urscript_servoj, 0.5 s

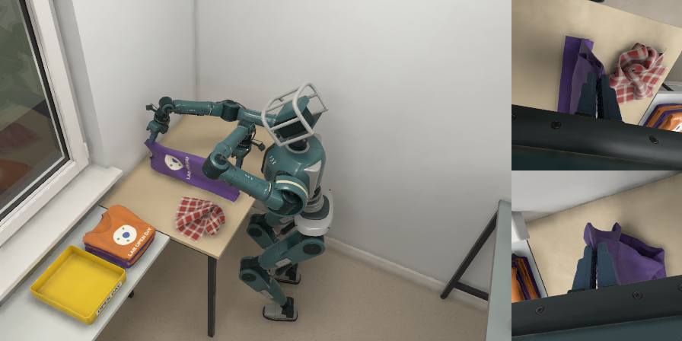R joints 93 8 -68 39 -108 83 48, 695 -98 182, 35 17 -92, -28 -92 -27, 4. L joints 116 5 -89 114 -64 99 91, 270 1 183, 8 27 -96, 28 92 28, 4. Torso joints 300. Base. Camera 90 1478 1649, 5 -71 -70, -99 -14 7
servoj([1.6153, 0.1453, -1.1813, 0.6819, -1.8825, 1.4529, 0.8401]) # right
rq_move(245) # right
servoj([2.0295, 0.0841, -1.5478, 1.9902, -1.1184, 1.7252, 1.5921]) # left
rq_move(245) # left
set_torso([0.300])
set_base([0.000, 0.000, 0.0000])

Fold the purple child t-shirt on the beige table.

servoj([1.6424, 0.0683, -1.1701, 0.5745, -1.8763, 1.4243, 0.8188]) # right
rq_move(240) # right
servoj([2.1023, 0.1371, -1.5918, 2.0166, -1.0752, 1.7158, 1.5399]) # left
rq_move(240) # left
set_torso([0.298])
set_base([0.000, 0.000, 0.0001])
